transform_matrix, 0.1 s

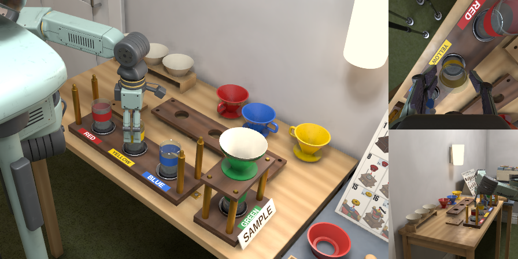R 505 -24 99, 0 0 -100, 78 63 0, 70. Base. Camera -180 -765 906, 62 48 -62, 65 -76 6
matrix: -0.630 0.777 -0.001 0.505 0.777 0.630 0.002 -0.024 0.002 0.000 -1.000 0.099; gripper: 0.070
base: 0.000 0.000 0.000

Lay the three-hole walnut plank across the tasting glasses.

matrix: -0.629 0.777 -0.002 0.505 0.777 0.629 0.000 -0.024 0.001 -0.002 -1.000 0.101
